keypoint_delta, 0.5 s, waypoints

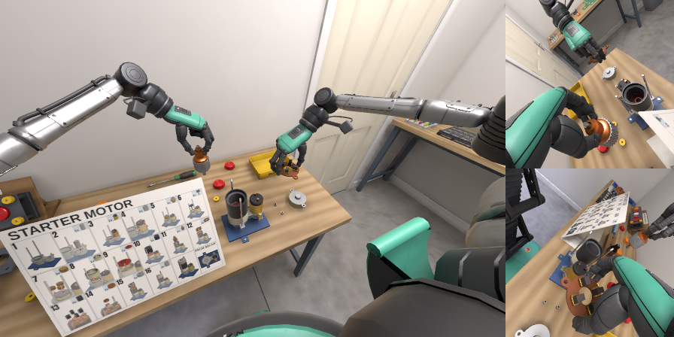R 120 368 420, 1 100 0, -92 1 -39, 67, tips 15 6 124, 24 88 125, 6 87 125, -10 43 56, -22 42 51. L -161 297 413, 0 100 0, -95 0 -32, 20, tips 14 -29 124, 23 -63 125, 6 -64 126, -10 -43 56, -22 -42 51. Base. Camera 599, 0 67 75, 100 -1 0

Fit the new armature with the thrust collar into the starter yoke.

R500499499487500494513500505t500510500i499495500m500496500r500500500l500500500 L606510434514500505484499499t503473490i498514495m500514494r500500500l500500500 B500500500
